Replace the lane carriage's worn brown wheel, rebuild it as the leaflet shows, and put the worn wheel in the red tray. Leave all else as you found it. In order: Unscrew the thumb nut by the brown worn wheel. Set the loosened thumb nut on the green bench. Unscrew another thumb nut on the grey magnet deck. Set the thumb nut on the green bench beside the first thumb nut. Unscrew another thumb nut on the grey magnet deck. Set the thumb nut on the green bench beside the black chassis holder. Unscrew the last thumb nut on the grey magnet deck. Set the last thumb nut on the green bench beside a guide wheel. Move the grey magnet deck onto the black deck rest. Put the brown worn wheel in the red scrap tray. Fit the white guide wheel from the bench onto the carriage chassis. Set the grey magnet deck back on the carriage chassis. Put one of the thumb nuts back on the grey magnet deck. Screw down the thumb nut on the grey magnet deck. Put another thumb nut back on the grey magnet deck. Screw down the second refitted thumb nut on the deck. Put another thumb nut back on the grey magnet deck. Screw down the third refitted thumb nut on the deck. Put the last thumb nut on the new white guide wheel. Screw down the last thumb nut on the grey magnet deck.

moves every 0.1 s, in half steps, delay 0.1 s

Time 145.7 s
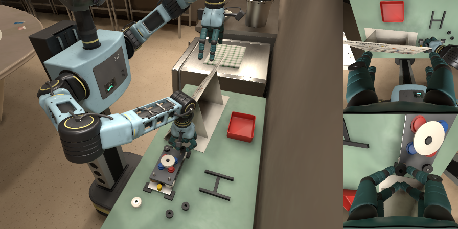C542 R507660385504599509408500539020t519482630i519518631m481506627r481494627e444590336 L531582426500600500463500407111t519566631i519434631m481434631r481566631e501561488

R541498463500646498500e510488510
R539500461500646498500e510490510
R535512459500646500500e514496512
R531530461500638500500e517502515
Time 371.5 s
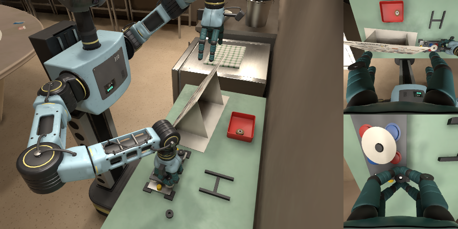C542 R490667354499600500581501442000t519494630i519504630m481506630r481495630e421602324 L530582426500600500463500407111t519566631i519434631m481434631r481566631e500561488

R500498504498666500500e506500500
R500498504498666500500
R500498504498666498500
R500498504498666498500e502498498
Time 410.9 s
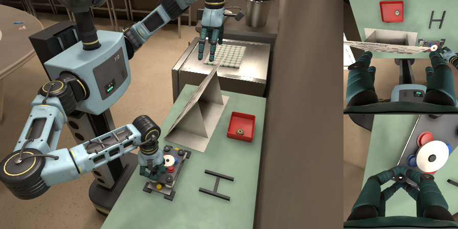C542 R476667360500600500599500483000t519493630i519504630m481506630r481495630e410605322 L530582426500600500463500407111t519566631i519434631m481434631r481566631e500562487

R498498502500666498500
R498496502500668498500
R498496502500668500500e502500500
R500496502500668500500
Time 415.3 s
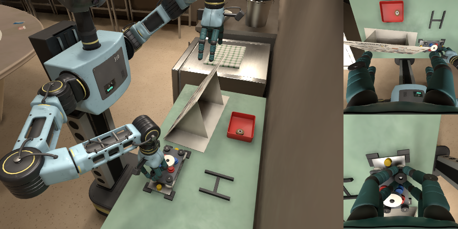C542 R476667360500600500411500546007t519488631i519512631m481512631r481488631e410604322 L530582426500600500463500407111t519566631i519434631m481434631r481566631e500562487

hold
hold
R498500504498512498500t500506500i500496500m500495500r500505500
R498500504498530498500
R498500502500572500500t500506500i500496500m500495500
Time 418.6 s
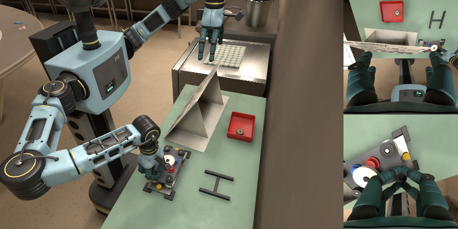C542 R476667360500600500430500429000t519495631i519506631m481506631r481495630e410606322 L530582426500600500463500407111t519566631i519434631m481434631r481566631e500562487

R500498502500484500500t500505497i500492496m500491495r500507496e506490500
R498498502500464500500t500498499i500500499m500500499r500499499
R498498502498424500500t500493500i500505500m500505500r500494501
R498496502498384500500i500505501m500506501r500494501
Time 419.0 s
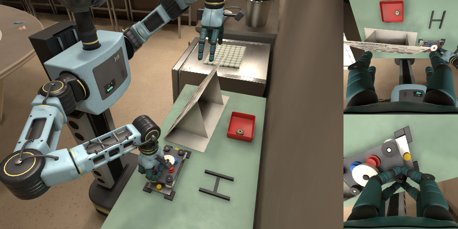C542 R476667360500600500442500419000t519493631i519508630m481507631r481493630e410605322 L530582426500600500463500407111t519566631i519434631m481434631r481566631e500562487

R500498502500354500500
R500498502500340500500m500503500
R498500502500336500500
R498498502500334500500i500501500e502496500
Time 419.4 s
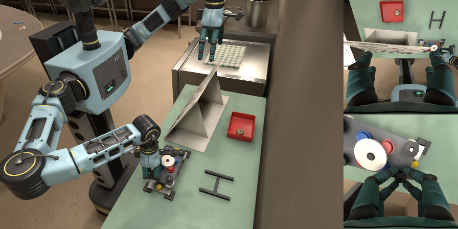C542 R476667360500600500517500401007t519488631i519512631m481512631r481488631e410606322 L530582426500600500463500407111t519566631i519434631m481434631r481566631e500562487

R498498502500332500500
R500498502500332500500
R498500502500332500500
R498500502500332500500
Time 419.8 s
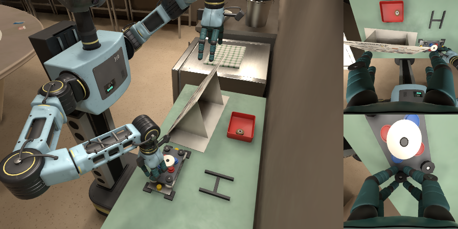C542 R476667360500600500587500451008t519488631i519512631m481512631r481488631e410605322 L530582426500600500463500407111t519566631i519434631m481434631r481566631e500562487

R498498502498332500500e504494500
R500498502498332500500
R500498502498332500500
R500498502500332502500
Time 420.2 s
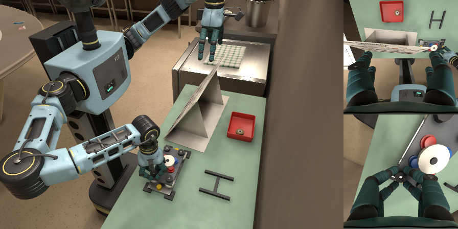C542 R476667360501600500593500537008t519488631i519512631m481512631r481488631e410605321 L530582426500600500463500407111t519566631i519434631m481434631r481566631e500562487

R498498502500332502500
R498498502500332500500e502496500
R498500502498332500500
R498500502498334500500
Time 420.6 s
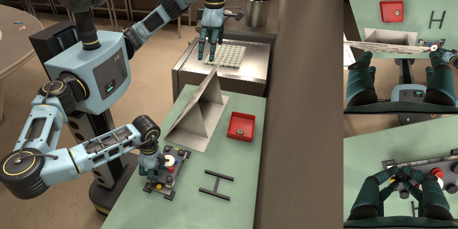C542 R476667360500600500530500595008t519488631i519512631m481512631r481488631e410604321 L530582426500600500463500407111t519566631i519434631m481434631r481566631e500562487

R500500502498334500500
R500498502500332500500
R500498502500332500500e504494500
R498498502500340500500
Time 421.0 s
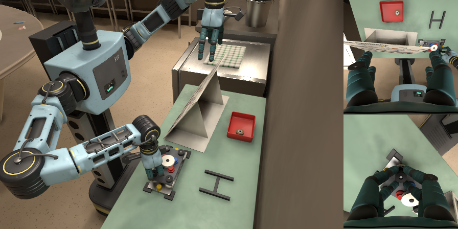C542 R476667360500600500446500584008t519488631i519512631m481512631r481488631e410605322 L530582426500600500463500407111t519566631i519434631m481434631r481566631e500562487

R498498502498382500500
R498498502498430500500
hold
hold
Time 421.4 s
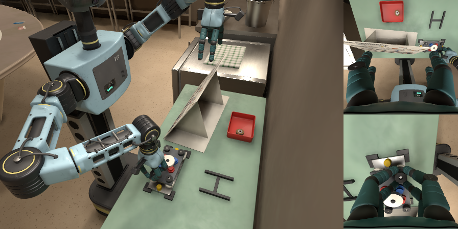C542 R476667360500600500412500547008t519488631i519512631m481512631r481488631e410604322 L530582426500600500463500407111t519566631i519434631m481434631r481566631e500561487

hold
hold
R500498502500512500500t500505500i500494500m500496500r500505500
R500500502500530500500
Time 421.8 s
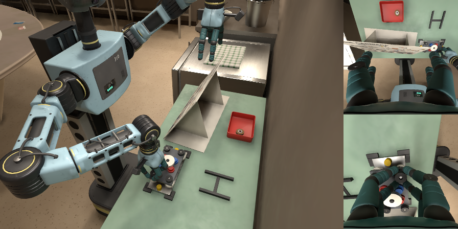C542 R476667360500600500411500546007t519489631i519512631m481512631r481489631e410604322 L530582426500600500463500407111t519566631i519434631m481434631r481566631e500561487

R500500502500570500500t500505500m500496500r500505500
R498500502500612498500t500504500i500495500m500495500r500505500
R498498502500644498500m500495500
R498498502500660500500t500502500i500497499m500499500r500502500e500496498
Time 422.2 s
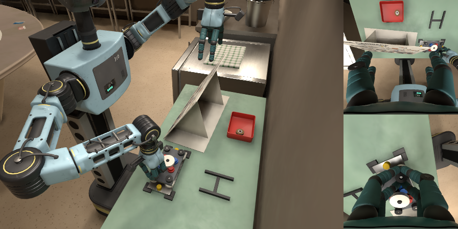C542 R476667360500600500442501582000t519493632i519507632m481508632r481494631e410604322 L530582426500600500463500407111t519566631i519434631m481434631r481566631e500561487

R498500502502666500500t500506497i500491495m500492496r500508496
R500500502502668500500t500511494i500484491m500485492r500515492
R500500502500668500500t500513492i500480488m500481489r500519489
R500498502500670500500i500481489
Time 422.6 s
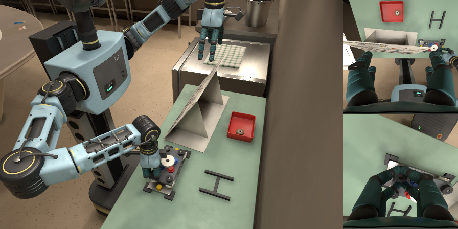C542 R476667360500600500526500597000t519494631i519505631m481507631r481496631e410604322 L530582426500600500463500407111t519566631i519434631m481434631r481566631e500562487

R498498502500670500500t499513494i500481489m500482490
R498498502500670500500e502500500
R498498502500668498500
R500498502500668498500
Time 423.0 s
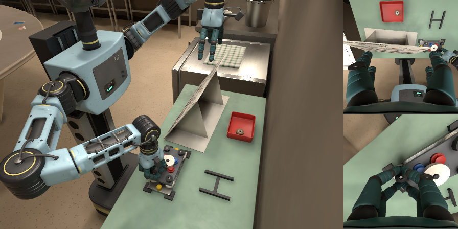C542 R476667360500600500592500540000t519494631i519505631m481507630r481496630e410605322 L530582426500600500463500407111t519566631i519434631m481434631r481566631e500562487

R500498502500668498500
R500498502502670500500e502500500
R500498502502670500500
R500498502500670500500
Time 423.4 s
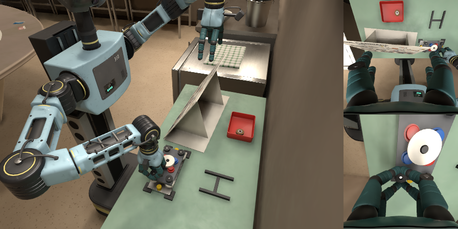C542 R476667360500600500589500454000t519494631i519505631m481507630r481496630e410605322 L530582426500600500463500407111t519566631i519434631m481434631r481566631e500561487

R498498502500670500500
R498498502500668500500
R498498500500668498500e500496500
R498498500500668500500
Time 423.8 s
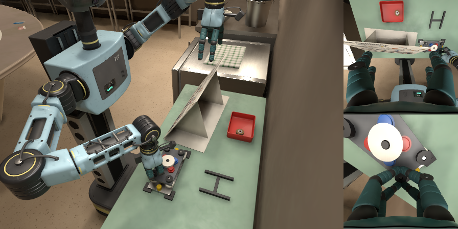C542 R476667360500600500520500402000t519494631i519505631m481507630r481496630e410606322 L530582426500600500463500407111t519566631i519434631m481434631r481566631e500562487

R498498502500670500500
R498498502500662500500
R500498502500620500500
R498498502498572500500
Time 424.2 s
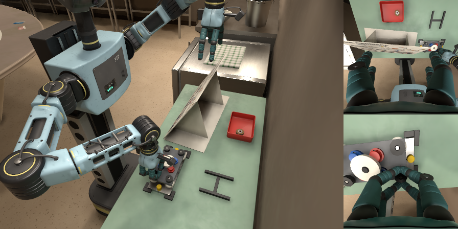C542 R476667360500600500440500420000t519494631i519505631m481507630r481496630e410606322 L530582426500600500463500407111t519566631i519434631m481434631r481566631e500562487

hold
hold
hold
R498498500500500500500
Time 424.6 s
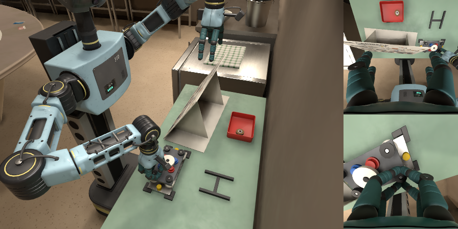C542 R476667360500600500430500429000t519494631i519505631m481507630r481496630e410606322 L530582426500600500463500407111t519566631i519434631m481434631r481566631e500562487

R498498500500496500500i500481490
R498498502500484500500t500508495i500487493m500487493r500512493
R498498502500464500500t500500499i500498498m500497498r500501498
R498498502500424500500t500494500i500506500m500505500r500493500
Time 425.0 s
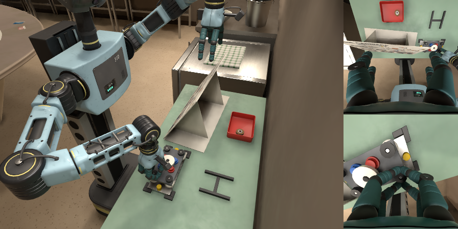C542 R476667360500600500435500424000t519494631i519505631m481507630r481495630e410606322 L530582426500600500463500407111t519566631i519434631m481434631r481566631e500562487

R500498502500384500500i500507501m500506501r500493501
R500498502500354500500i500506501m500505501e504494500
R500498502500340500500i500503500
R500498502500336500500
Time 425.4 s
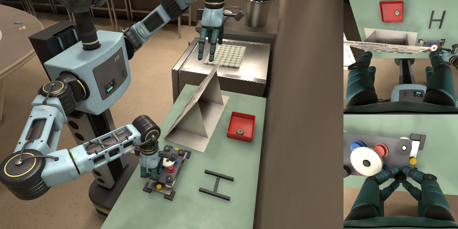C542 R476667360500600500495500400007t519488631i519512631m481512631r481489631e410606322 L530582426500600500463500407111t519566631i519434631m481434631r481566631e500562487

R498498502500334500500
R498498502500332500500
R498500502500332500500e502496500
R498500502500332500500
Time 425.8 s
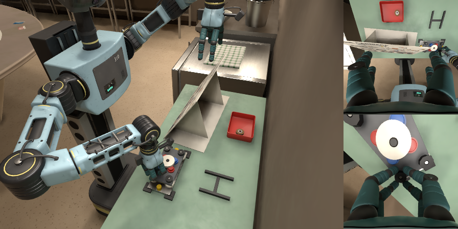C542 R476667360500600500574500433007t519488631i519512631m481512631r481488631e410606322 L530582426500600500463500407111t519566631i519434631m481434631r481566631e500562487

R500498502500332500500
R498498502500332500500
R498498502498332500500
R498500502498332500500e504496500
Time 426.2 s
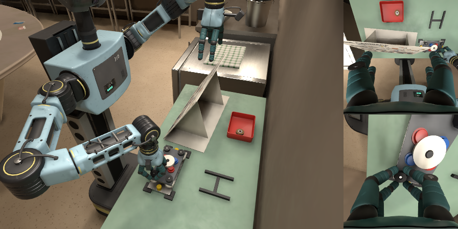C542 R476667360500600500599500515007t519488631i519512631m481512631r481488631e410605322 L530582426500600500463500407111t519566631i519434631m481434631r481566631e500561488

R500498502498332500500
R500498502500332500500
R500498502500332500500
R500498502500334500500e504496500
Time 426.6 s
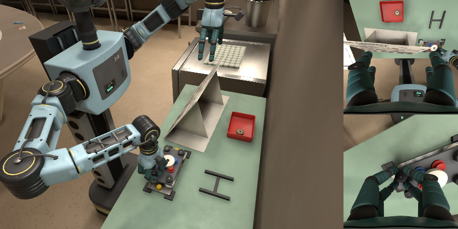C542 R476667360500600500551500586007t519488631i519512631m481512631r481488631e410605322 L530582426500600500463500407111t519566631i519434631m481434631r481566631e500562487

R498498502498334500500
R498498502498332500500
R498500502498332500500
R498500502498332500500
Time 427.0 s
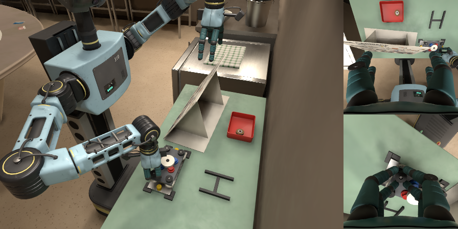C542 R476667360500600500465500594008t519488631i519512631m481512631r481488631e410604321 L530582426500600500463500407111t519566631i519434631m481434631r481566631e500562487

R500500502498340500500e506494500
R500498502500382500500
R500498502500430500500
hold
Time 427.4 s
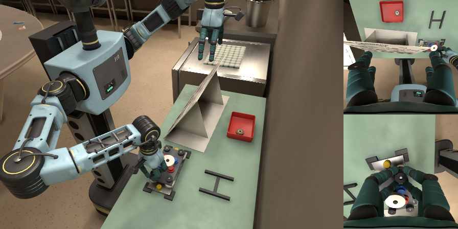C542 R476667360500600500413500550008t519488631i519512631m481512631r481488631e410604321 L530582426500600500463500407111t519566631i519434631m481434631r481566631e500562487

hold
hold
hold
R498498502500512500500t500505500i500496500m500495500r500506500
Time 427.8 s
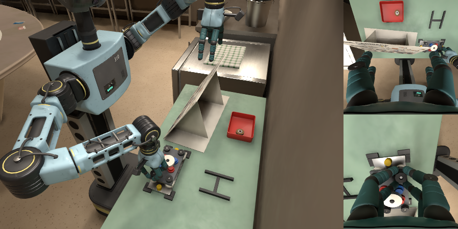C542 R476667360500600500411500545008t519488631i519512631m481512631r481488631e410604321 L530582426500600500463500407111t519566631i519434631m481434631r481566631e500562487

R498498502500530500500
R498498502500570500500i500496500m500495500r500506500
R498500502500612500500t500504500i500495500m500495500r500505500
R498500502500644500500t500502500i500497500m500497499r500502499
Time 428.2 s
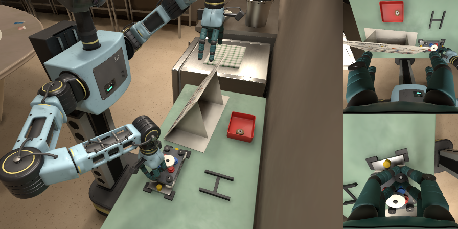C542 R476667360500600500427500569000t519493631i519508631m481508632r481494632e410604321 L530582426500600500463500407111t519566631i519434631m481434631r481566631e500562487

R500498502500660500500t500505498i500493497m500492496r500508496
R498500502500666500500t500509495i500487493m500485492r500515492e504498500
R500500502500668500500t500512493i500482490m500480489r500519489
R498498502500668500500
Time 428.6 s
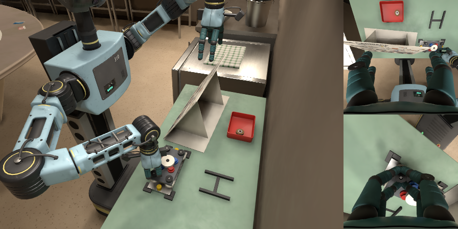C542 R476667360500600500504500600000t519495630i519506630m481507631r481496631e410604322 L530582426500600500463500407111t519566631i519434631m481434631r481566631e500562487

R500498502500668500500r500519490
R500498502500670500500t500511495r500518490
R500498502500670500500
R500498502500670498500e502498500
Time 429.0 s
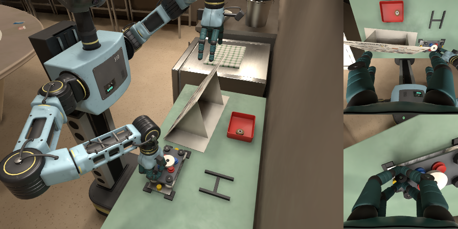C542 R476667360500600500580500560000t519495630i519506630m481507631r481496631e410605322 L530582426500600500463500407111t519566631i519434631m481434631r481566631e500562487

R500498502500668498500
R498498502500668498500
R500496502500670498500
R500496502500670500500
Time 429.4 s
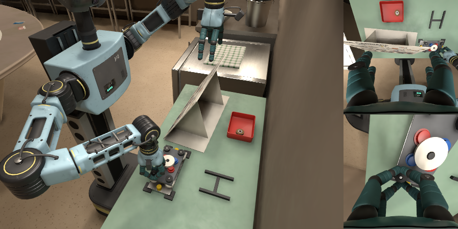C542 R476667360500600499597500475000t519494630i519505630m481507631r481496631e410605322 L530582426500600500463500407111t519566631i519434631m481434631r481566631e500562487

R500498502500670500500e504502500
R498498502500668498500
R498498502500668498500
R498498502500670498500e500498500
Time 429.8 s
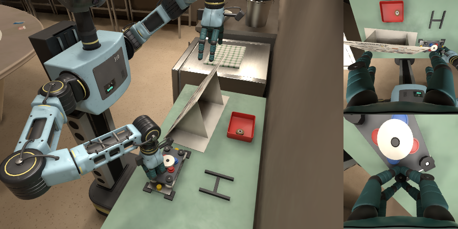C542 R476667360500600500541500409000t519494630i519505630m481507631r481496631e410606322 L530582426500600500463500407111t519566631i519434631m481434631r481566631e500562487

R500496500500670498500
R500496502500670500500
R498496502500660500500
R498498502500620500500
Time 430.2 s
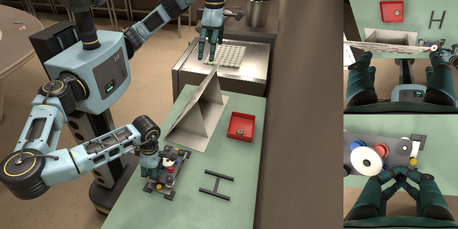C542 R476667360500600500455500411000t519494630i519505630m481507631r481496631e410606322 L530582426500600500463500407111t519566631i519434631m481434631r481566631e500561487

hold
hold
Rt500510496i500486493m500483492r500515492
Rt500508496i500489494m500486493r500513493
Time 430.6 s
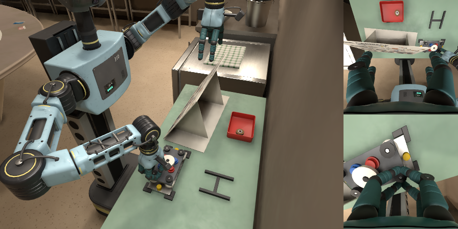C542 R476667360500600500430500428000t519494630i519505630m481507631r481496631e410606322 L530582426500600500463500407111t519566631i519434631m481434631r481566631e500561487

hold
R500496502500498500500
R500496502500486500500t499505498i500493497m500491496r500508496
R500496502500464500500t499498500i500501500m500499499r500499499
R498498502500424500500t499494501i500506501m500504500r500493500e504492500
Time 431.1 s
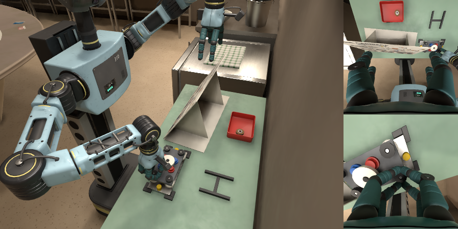C542 R476667360500600500433500426000t519494630i519506630m481507631r481495631e410606322 L530582426500600500463500407111t519566631i519434631m481434631r481566631e500561487

R498498502500384500500m500505500r500493500
R498498502500356500500t500496500
R498498502500340500500
R498498502500336500500
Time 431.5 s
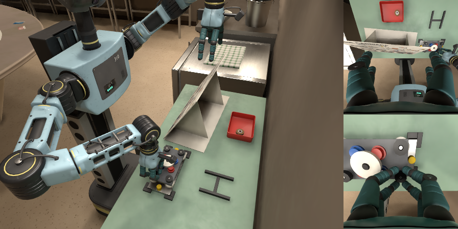C542 R476667360500600500484500401007t518489631i519511631m481511631r481489631e410605322 L530582426500600500463500407111t519566631i519434631m481434631r481566631e500562487

R498500502500332500500
R500500502500332500500e504496500
R500500502500332500500
R500498502500332500500
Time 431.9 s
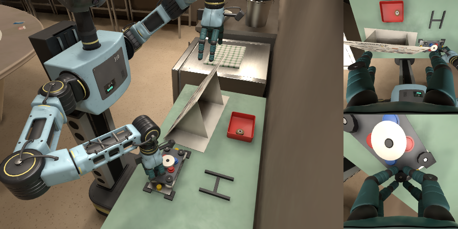C542 R476667360500600500566500425007t518488631i519512631m481512631r481488631e410605322 L530582426500600500463500407111t519566631i519434631m481434631r481566631e500562487

R498498502500332500500
R498498502500332500500
R498498502500332500500e504492500
R498498502498332500500
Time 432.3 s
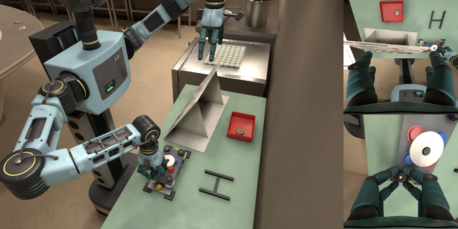C542 R476667360500600500600500504007t518488631i519512631m481512631r481488631e410605322 L530582426500600500463500407111t519566631i519434631m481434631r481566631e500562487

R500498502498332500500
R500498502498334500500
R500500502500334500500
R498500502500332500500
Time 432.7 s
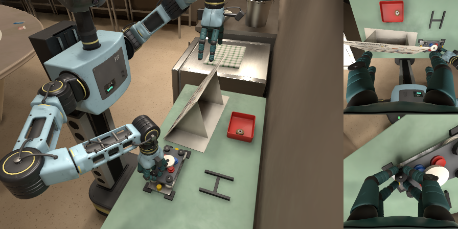C542 R476667360500600500560500580007t518488631i519512631m481512631r481488631e410605322 L530582426500600500463500407111t519566631i519434631m481434631r481566631e500562487

R498500502500332500500e502498500
R498498502498332500500
R500498502498332500500
R500498502498332500500
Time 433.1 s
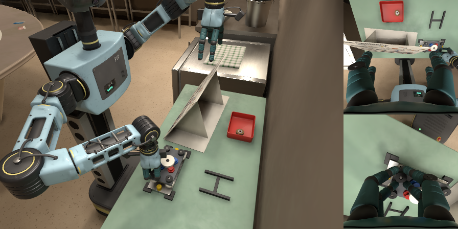C542 R476667360500600500476500597007t518488631i519512631m481512631r481488631e410604321 L530582426500600500463500407111t519566631i519434631m481434631r481566631e500562487

R500498502498340500500e504498500
R498498502498382500500
R498498502500430500500
hold
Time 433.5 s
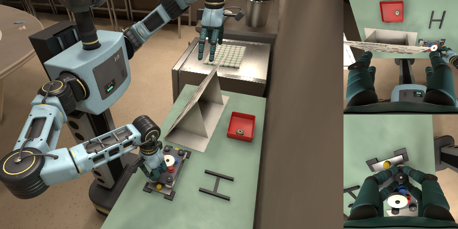C542 R476667360500600500415500552007t518488631i519512631m481512631r481488631e410604322 L530582426500600500463500407111t519566631i519434631m481434631r481566631e500561487

hold
hold
hold
R498500502498512500500t500504500i500495500m500495500r500504500
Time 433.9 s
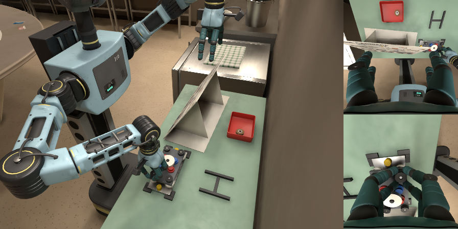C542 R476667360500600500411500545007t518488631i519512631m481512631r481488631e410604322 L530582426500600500463500407111t519566631i519434631m481434631r481566631e500561487

R498500502498528500500
R498498502500566500500t500504500i500495500r500504500
R500498502500604500500t500504500i500495500m500495500r500505500
R500498502500632500500t500504500r500505500e504500500
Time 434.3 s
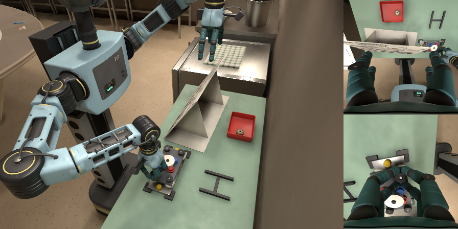C542 R476667360500600500421500561000t518492631i519507631m481508631r481491631e410604322 L530582426500600500463500407111t519566631i519434631m481434631r481566631e500561487

R500500502500646500500t500502499i500495498m500495498r500504499
R498500502500650500500t500506497i500488494m500488494r500510495
R498500502500652500500t500511494i500482489m500481489r500516491
R498498502500652500500t500512494i500481489m500481489r500517490e502500500
